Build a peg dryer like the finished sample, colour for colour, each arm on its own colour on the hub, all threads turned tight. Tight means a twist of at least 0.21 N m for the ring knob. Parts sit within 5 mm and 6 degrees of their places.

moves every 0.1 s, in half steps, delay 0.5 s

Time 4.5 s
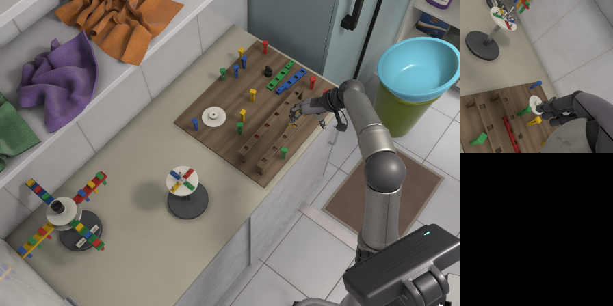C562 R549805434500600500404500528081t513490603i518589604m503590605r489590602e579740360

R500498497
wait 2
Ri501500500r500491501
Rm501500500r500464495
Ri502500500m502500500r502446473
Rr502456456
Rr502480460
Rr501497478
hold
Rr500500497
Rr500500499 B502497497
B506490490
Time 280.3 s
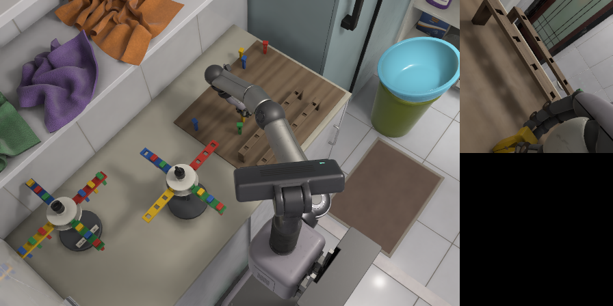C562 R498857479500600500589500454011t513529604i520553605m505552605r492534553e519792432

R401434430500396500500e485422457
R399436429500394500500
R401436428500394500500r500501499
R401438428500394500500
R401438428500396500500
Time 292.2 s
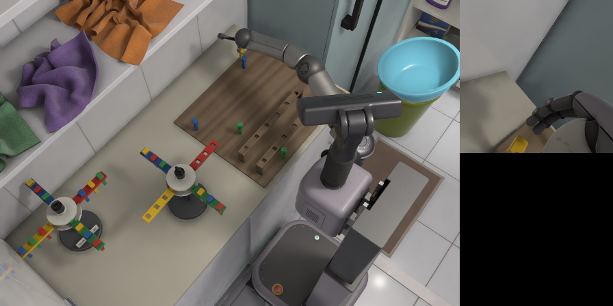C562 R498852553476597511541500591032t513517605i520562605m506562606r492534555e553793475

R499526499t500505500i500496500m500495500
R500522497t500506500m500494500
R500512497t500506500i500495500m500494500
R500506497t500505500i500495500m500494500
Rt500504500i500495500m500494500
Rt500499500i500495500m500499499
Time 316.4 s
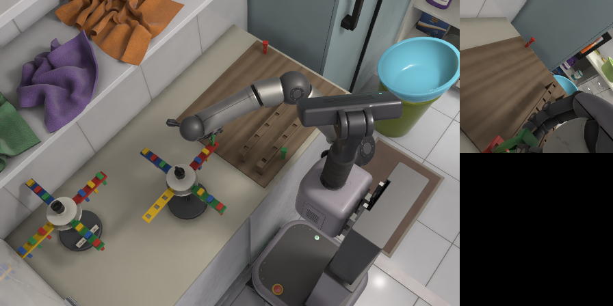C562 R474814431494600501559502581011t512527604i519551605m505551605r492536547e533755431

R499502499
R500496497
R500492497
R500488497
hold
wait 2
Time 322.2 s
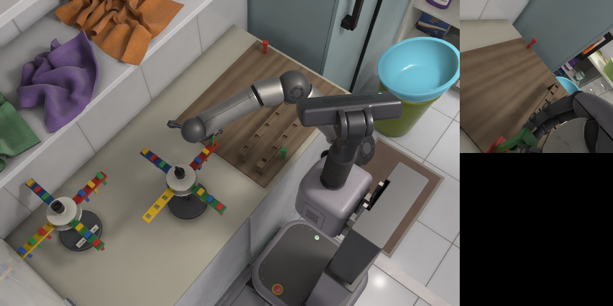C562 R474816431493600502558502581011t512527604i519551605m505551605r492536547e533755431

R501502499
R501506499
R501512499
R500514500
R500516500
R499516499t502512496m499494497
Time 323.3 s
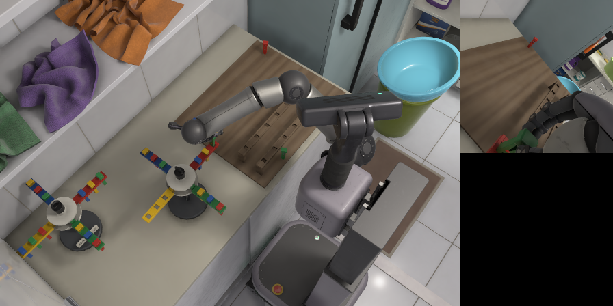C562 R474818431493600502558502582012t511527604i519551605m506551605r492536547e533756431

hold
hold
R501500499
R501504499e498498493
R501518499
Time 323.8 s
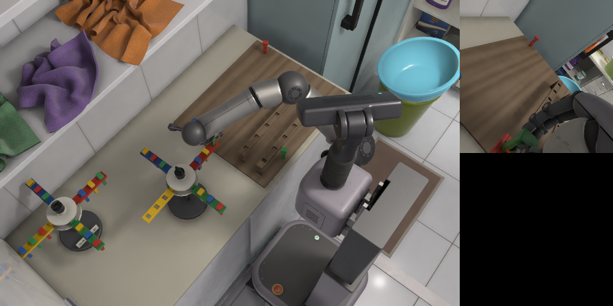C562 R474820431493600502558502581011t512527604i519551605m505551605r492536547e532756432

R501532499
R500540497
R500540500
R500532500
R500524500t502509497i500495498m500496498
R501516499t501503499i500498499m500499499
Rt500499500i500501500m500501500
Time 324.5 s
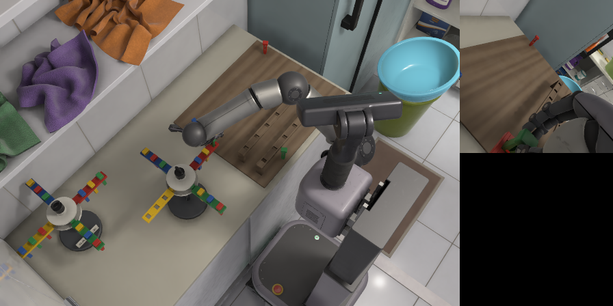C562 R474823431493600502558502582011t512527604i519551605m505551605r492536547e532757431

Rt500498500i499502500m500502500
R499498499t500497500i500504500m500503500
R499492499t500496500i500505500m500505500
R500484500i500505500m500506500r500499504
R501470499
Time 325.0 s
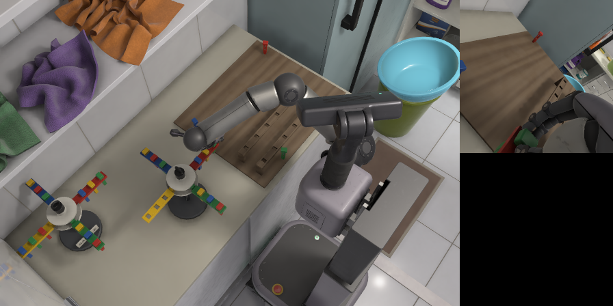C562 R474828431493600502558502581013t512526604i520551605m505551605r492536547e530758432

R501460499i501502500r500499504
R501464499m500501501r500499505
hold
Rt501499500r500500504
hold
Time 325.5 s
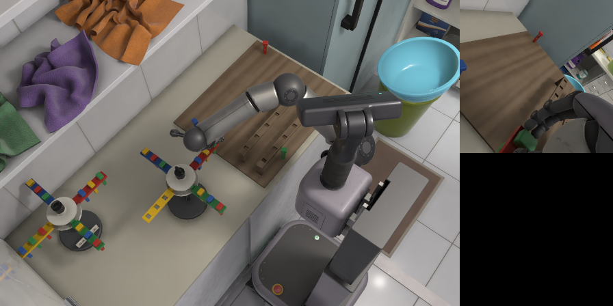C562 R474827431493600502558502582023t512521604i519557605m505557605r492535549e531758432

Rr500500501
hold
R501496501
R506478514501498499500
R514460538503496497500
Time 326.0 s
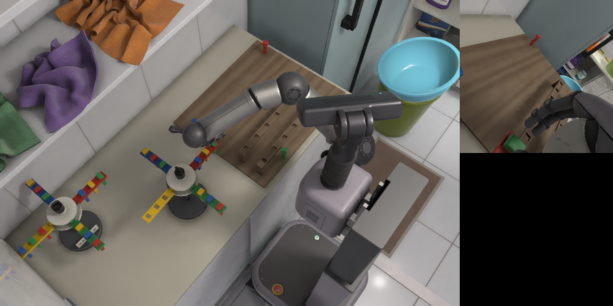C562 R474822431493600502558502581026t513520604i520558605m505559606r492534555e532757431

R530470582504492496500
R548494625505488494500
R560520659507484493500
R566536673507482493500e567496584
R568544677507482493500
R568546677508482494500
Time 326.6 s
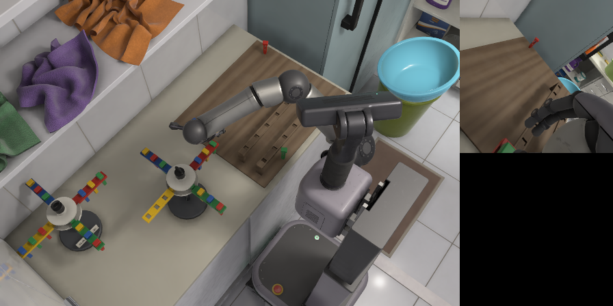C562 R475818436494600503556501583026t513520604i520558605m505559606r492534555e535755434

R568546677510482493500
R568546677510482493500
R568546677510482493500
R568546677510482493500
R568546677510482493500
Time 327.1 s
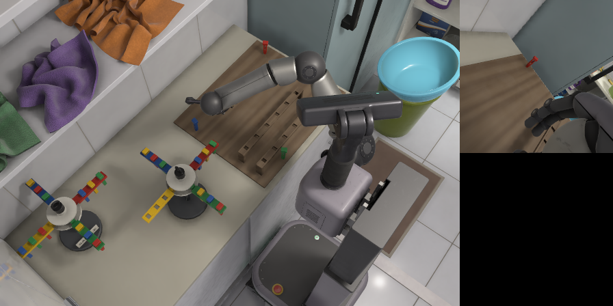C562 R487824468498600507547495588026t513520604i520558605m505559606r492534555e547754449

R568546677511482494500
R568546677511482494500
R568544677511482494500
R567544678511482494500
R568544677513482495500
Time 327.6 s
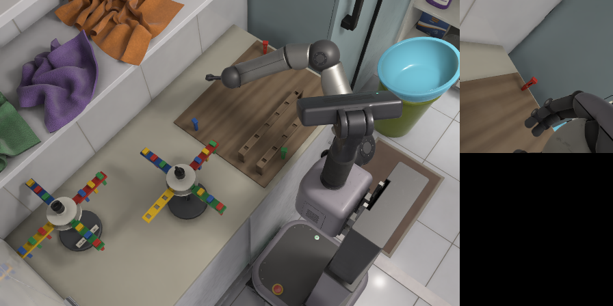C562 R500833503502599512536488593026t513520604i520558605m505559606r492534555e559760462

R564542670511484497500
R559540655511484497500
R547538623510488498500
R535536589507490498500
R520524552506494500500
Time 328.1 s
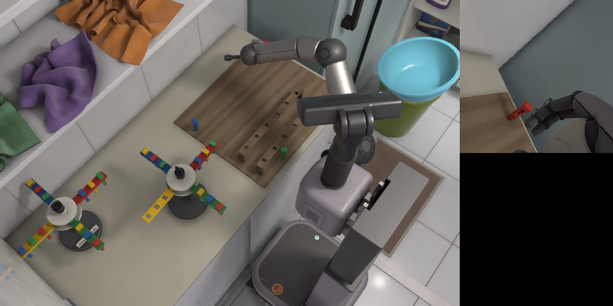C562 R513843537504598518524481595026t513520604i520558605m505559606r492534555e565771472

hold
hold
hold
R499498499
R499498499
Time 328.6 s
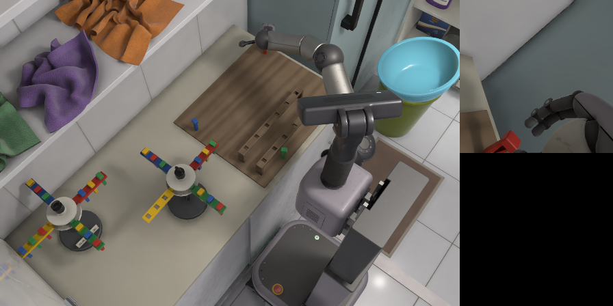C562 R522851561504597523516477596026t513520604i520558605m505559606r492534555e565784477

hold
R499498499
R497508497
R494520497
R493528496
R496528496t500503501i500497501m500495500
R498520496t500504501m500494500
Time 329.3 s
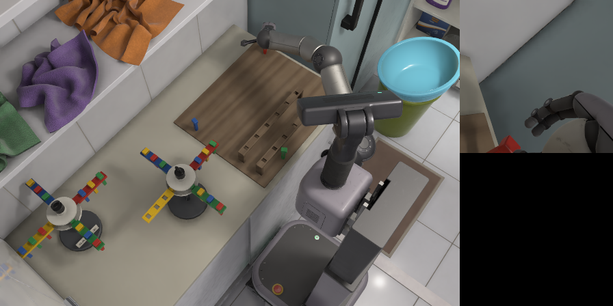C562 R522851562504597524515476596026t513520604i520558605m505559606r492534555e565785477

R500512497t500504500i500495500m500494499
Rt500505500i500493500m500494500
Rt500505500i500493500m500495500
Rt500505500i500494500m500495500
Rt500503499i499498499m500498499
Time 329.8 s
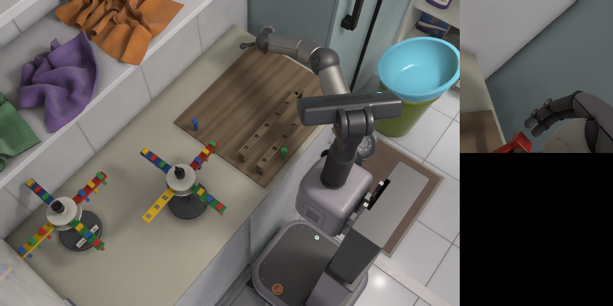C562 R522856562504597524515476596021t513522605i520557606m505555606r492534555e563787477

Rt501509497i499496498m499496498r500500498
Rt501515495i498494497m499494497
R500494497t501516495r500500497
R498466487i499492498m500493497
R493434472500504500500r500500498
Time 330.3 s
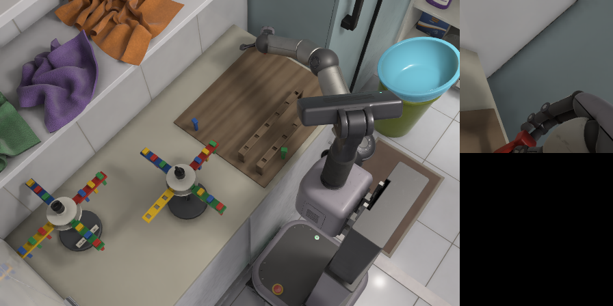C562 R521857562504597524515476596013t513524605i521550606m506550606r492534555e563788477

R482406434500510500500r500500498
R469392395500514500500r500500498
R460390363500518500500
R457390346500520500500t502515495r500500498
R458392339501520499500
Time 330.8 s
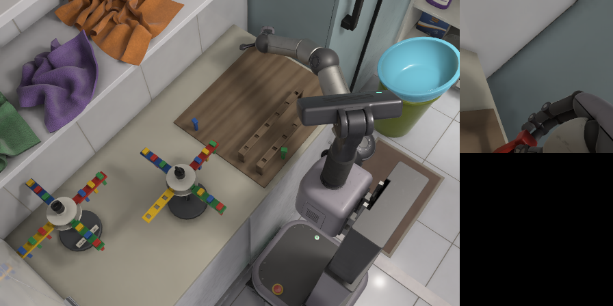C562 R521854561504597524516476596012t513526605i520550606m505550605r492534552e564785477

R457394338501520499500
R457396340501520499500r500501498
R457402346500520500500
R462414364499518499500
R470430388499514499500
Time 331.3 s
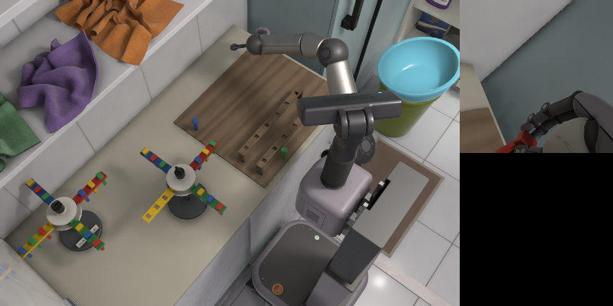C562 R514834538506597524526476593011t512526604i521550606m506550605r492534549e566767470

R480452424r499501499
hold
hold
R497496492
hold
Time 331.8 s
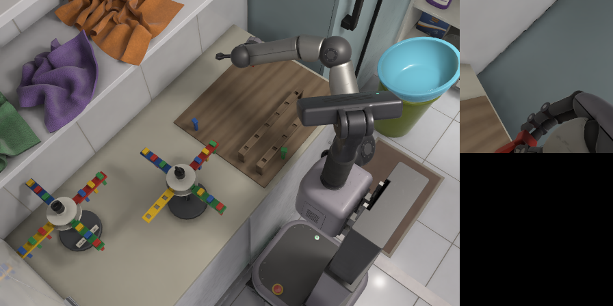C562 R507816510509597523537475590011t513526604i521550606m506550605r492535547e563754459

hold
R500498497
hold
B500503500
B500510500
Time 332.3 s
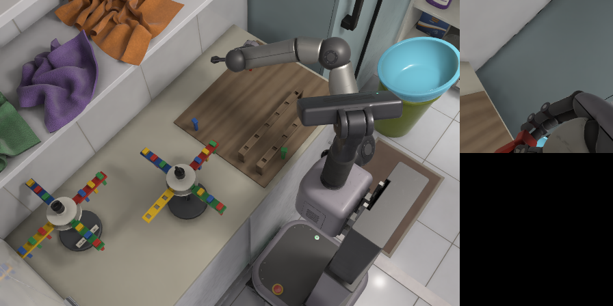C562 R505813505510597523538475589011t513526604i521550606m506550605r491536547e563753457

B500521500
B500533501
B500544501
B500553501
B500559501
B500564501
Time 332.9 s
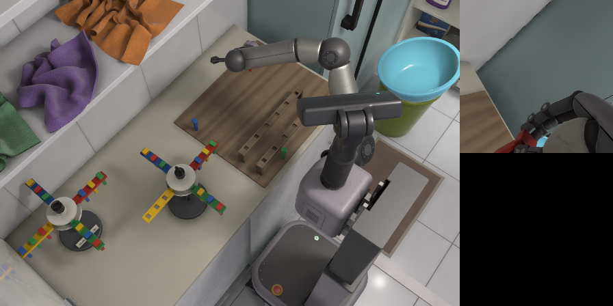C562 R504813504509597522539476589011t513526604i521550606m506550605r491536547e560753454

B500568501
B500569501
B500568501
B500566501
B500562501
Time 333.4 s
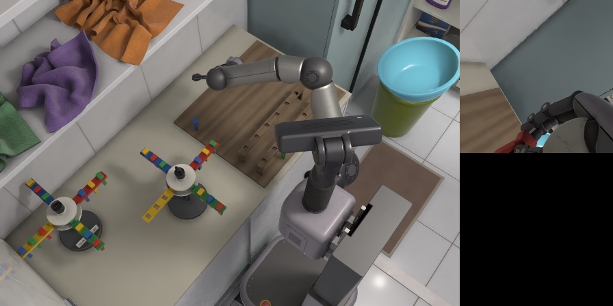C562 R487813483510597523538475589011t513526604i521550606m506550605r491536547e542753432

B500555501
B500546501
B500536500
Rt503515495i498492497 B500526500
B500515500
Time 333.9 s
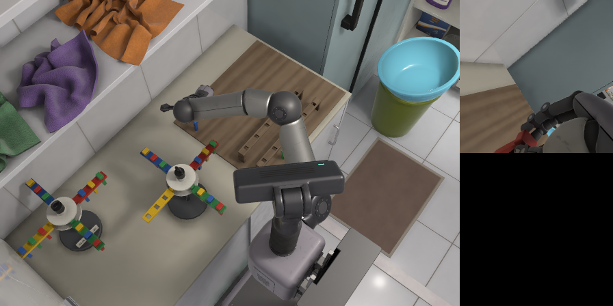C562 R464813455510597523538475589011t513526604i521550606m506550605r491536547e520753405

hold
hold
hold
hold
hold
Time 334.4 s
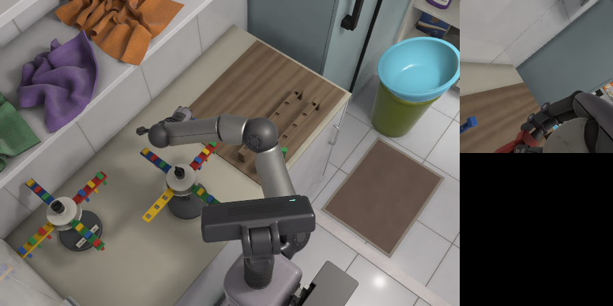C562 R451813439510597523538475589011t513526605i520550606m506550605r491536547e509753391

R481480482500502500500
R461464469500506500500
R424462438500512500500
R396474407500516500500
R397488370500520500500
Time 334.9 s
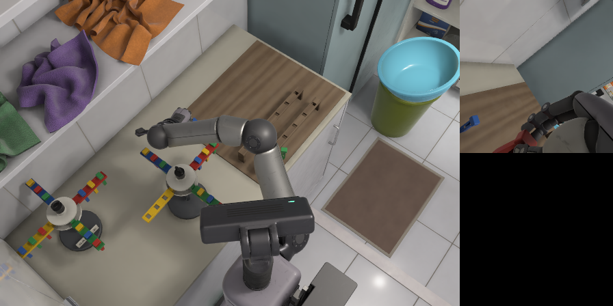C562 R451813440509597523538476589011t513526605i520550606m506550605r491536547e509753391

R417496342500522500500
R460498322500522500500e438484413
R497500315500522500500e465470408
R518502321500520500500e483462400
R527508338500518500500e491466407
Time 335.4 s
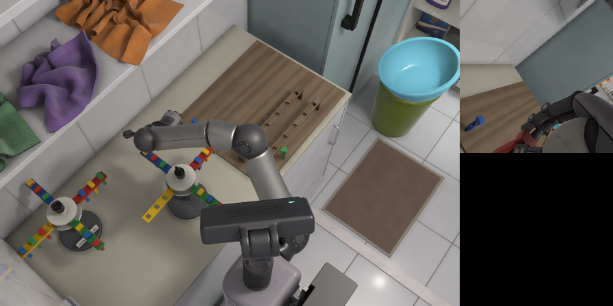C562 R440808430511597522543475587011t513526605i520550606m506550605r491536547e496754385

R523522377500516500500e490478428
R519532417
R511530456
hold
Rt501515495
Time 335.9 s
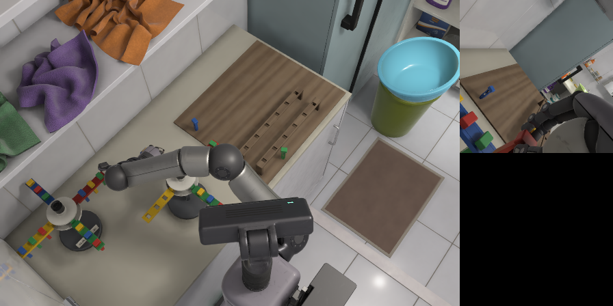C562 R434808397513597521555476580011t513526605i520550606m505550605r491536547e488749368

hold
R501500499
hold
hold
R500500503495498506500
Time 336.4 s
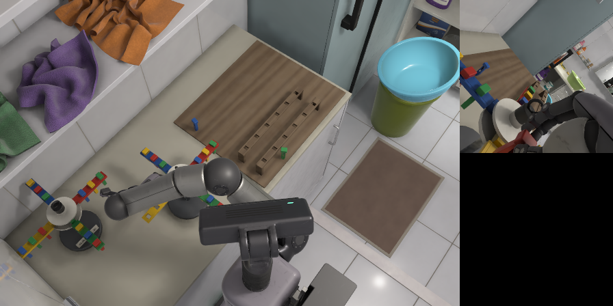C562 R437813384515597520559475577011t513526605i520550606m505550605r491536547e486748362

R502502507489496509500
R502504507
R502506504
R501510501497498503500
R500514497
hold
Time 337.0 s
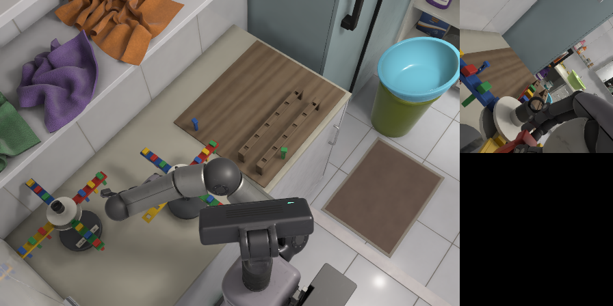C562 R437813384513597519559477577011t513526604i520550606m506550605r491536547e487748363

hold
R500502500
hold
hold
hold
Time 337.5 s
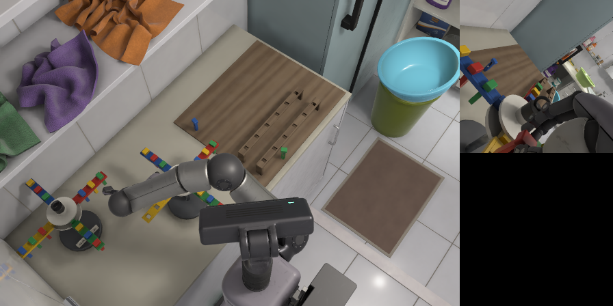C562 R437815385510598515559482579011t513526604i520550606m506550605r491536547e488747365

hold
hold
R501498499
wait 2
R501516499
R501532499
R501546499
R501548499
R501546499
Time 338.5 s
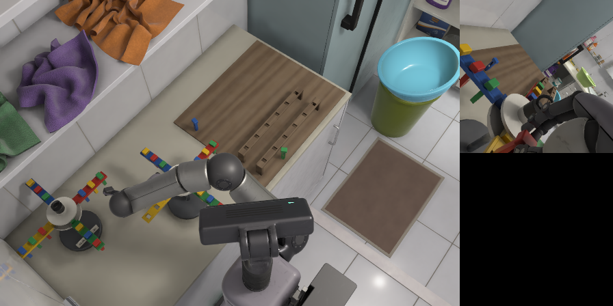C562 R437815385510598515559482579011t513526604i520550606m506550605r491536547e488748365

R501542499
R501534499
R499526499t501511497i499494498m499495498
R499516499t500504499i500498499m500498499
Rt500499500i500501500m500501500
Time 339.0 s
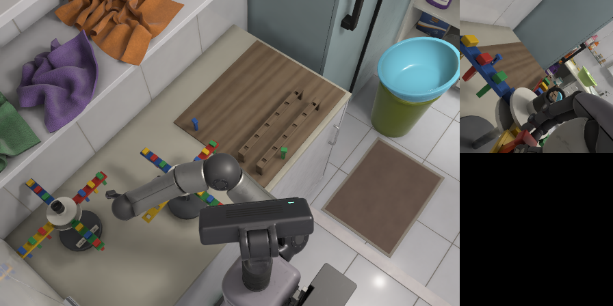C562 R437823385510598515559482579011t513526604i520550606m506550605r491536547e486750366

Rt500498500i500502500m500502500
R501500499t500497500i500503500m500503500
R501494499t500495500i500504500m500504500
R500484497t500492500i500507500m500507500r500499504
R500470497t500492500i500505500m500505500r501498505
